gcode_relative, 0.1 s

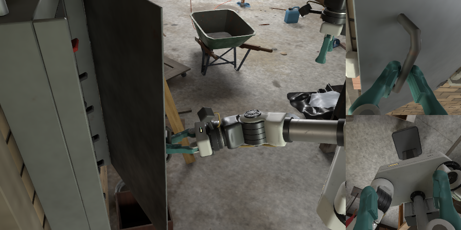R 281 -1 1674, 0 0 -100, 0 -100 0, 72. L 494 439 1567, 80 55 -24, 56 -83 0, 8. Camera 193 882 2053, 44 -67 -60, -84 -55 0

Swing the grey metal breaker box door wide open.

T1 G91 G1 X-0.1 Y0.0 Z0.0
T2 G91 G1 X-4.0 Y-19.1 Z0.1 A0.2 B-0.1 C-0.7 S0.0
